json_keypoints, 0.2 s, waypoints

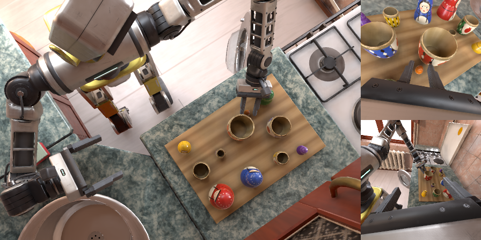R 342 -85 350, -1 93 -37, 93 14 33, 110. L 396 375 52, 62 -37 -70, -51 -86 0, 36. Base. Camera 433 79 1065, -12 6 -99, 47 88 0
{"right": {"points": [343.1, -196.5, 394.3, 281.1, -94.1, 328.7, 402.4, -75.7, 371.6]}, "left": {"points": [322.5, 419.5, 135.8, 382.1, 351.3, 52.3, 410.9, 399.2, 52.4]}, "base": [0.0, 0.0, 0.000]}

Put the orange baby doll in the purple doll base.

{"right": {"points": [343.0, -196.4, 394.3, 281.0, -94.0, 328.7, 402.3, -75.6, 371.7]}, "left": {"points": [322.4, 419.6, 135.2, 382.3, 351.6, 51.7, 410.9, 399.5, 51.8]}}
